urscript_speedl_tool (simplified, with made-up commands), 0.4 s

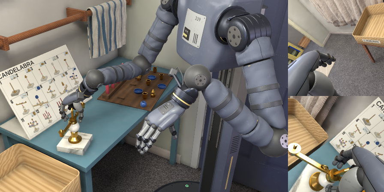R -279 741 1101, 0 100 0, -97 0 25, 46, tips 15 16 124, 23 78 126, 6 78 126, -10 41 63, -22 41 57. L 54 570 741, 0 100 0, 92 0 40, 96, tips 15 12 123, 21 -106 124, 4 -106 125, -13 -107 122, -28 -104 102. Base. Camera 882, 1 49 87, 100 -3 0

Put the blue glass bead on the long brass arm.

right: speedl(in_tool([0.000, 0.000, -0.005, 0.00, 0.00, 0.00]), a=5)
right: rq_move(131)
right: set_thumb([0.000, 0.000, 0.000])
right: set_index([0.003, 0.000, 0.000])
right: set_middle([0.000, 0.000, 0.000])
right: set_ring([0.000, -0.003, 0.006])
right: set_little([0.003, -0.003, 0.005])
left: speedl(in_tool([0.000, 0.000, 0.000, 0.00, 0.00, 0.00]), a=5)
left: rq_move(0)
left: set_thumb([0.000, 0.000, 0.000])
left: set_index([0.000, 0.000, 0.000])
left: set_middle([0.000, 0.000, 0.000])
left: set_ring([0.000, 0.000, 0.000])
left: set_little([0.000, 0.000, 0.000])
set_base([0.000, 0.000, 0.000])
